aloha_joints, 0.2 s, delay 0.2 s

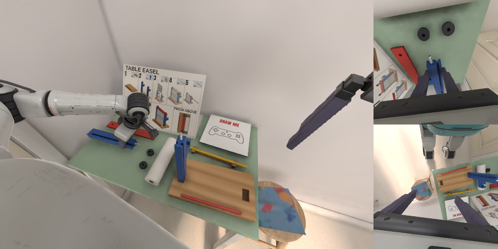R joints 118 39 -85 112 -63 96 -93, 372 -120 330, 6 9 -99, 18 98 10, 128. L joints 67 73 -86 119 -121 103 -33, 343 459 66, -8 49 -87, -98 -18 -1, 39. Torso joints 332. Base. Camera 141 41 545, 62 35 -70, 49 -87 0
[1.176, 1.280, -1.493, 2.076, -2.105, 1.800, -0.578, 0.31, 2.059, 0.686, -1.490, 1.953, -1.102, 1.679, -1.629, 1.00, 0.332, 0.000, 0.000, 0.000]

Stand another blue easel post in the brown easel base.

[1.353, 1.298, -1.415, 2.039, -1.829, 1.735, -0.651, 0.23, 2.061, 0.686, -1.489, 1.951, -1.100, 1.681, -1.629, 1.00, 0.331, 0.000, 0.000, 0.000]
